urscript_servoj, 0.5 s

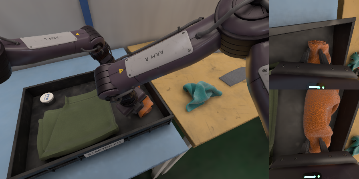R joints 117 -6 -122 99 -72 8 -31, 456 -15 29, 28 -28 -92, 59 -70 40, 33. L joints 101 22 -116 68 -51 28 -26, 625 66 29, 7 -39 -92, 15 -90 40, 33. Torso joints 637. Base. Head 0 49. Camera 133 1 525, 66 0 -75, 0 -100 0
servoj([2.0460, -0.1085, -2.1259, 1.7294, -1.2612, 0.1465, -0.5335]) # right
rq_move(178) # right
servoj([1.7559, 0.3868, -2.0187, 1.1889, -0.8878, 0.4966, -0.4490]) # left
rq_move(180) # left
set_torso([0.637])
set_base([0.000, 0.000, 0.0000])
set_head([0.0006, 0.8513])

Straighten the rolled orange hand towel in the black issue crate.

servoj([2.0454, -0.1814, -2.1490, 1.7054, -1.3107, 0.1248, -0.4937]) # right
rq_move(196) # right
servoj([1.7151, 0.4480, -1.9788, 1.2194, -0.8196, 0.4996, -0.4623]) # left
rq_move(192) # left
set_base([0.000, 0.000, -0.0002])
